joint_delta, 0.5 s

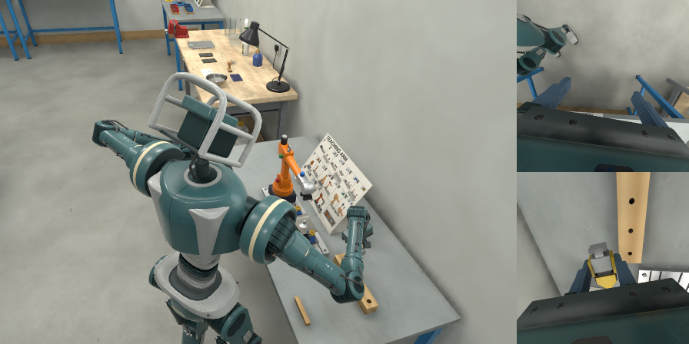R joints 25 41 -27 91 34 -89 -40, 495 -370 870, 20 -16 -97, -84 49 -25, 39. L joints 70 85 -96 129 72 -71 1, 300 343 930, 0 0 -100, 71 70 0, 110. Torso joints 482. Base. Camera -506 -524 1956, 66 42 -62, 57 -82 5

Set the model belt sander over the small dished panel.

R468545335793246427491490 B500500500
